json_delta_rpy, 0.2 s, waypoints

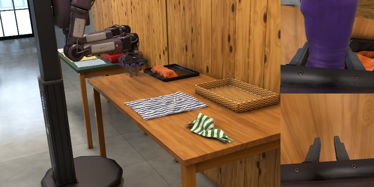R 340 -168 97, 0 0 -100, -100 9 0, 27. L 492 199 105, 14 0 -99, 99 0 14, 66. Base. Camera -462 -1906 588, 41 86 -30, 89 -45 -6

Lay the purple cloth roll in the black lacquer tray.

{"right": {"position": {"x": -0.2, "y": -0.1, "z": 0.1}}, "left": {"position": {"x": -0.2, "y": 0.0, "z": 1.2}, "grip": 0.58}, "base": {"forward": 5.1, "left": -5.0, "turn_left": -0.1}}
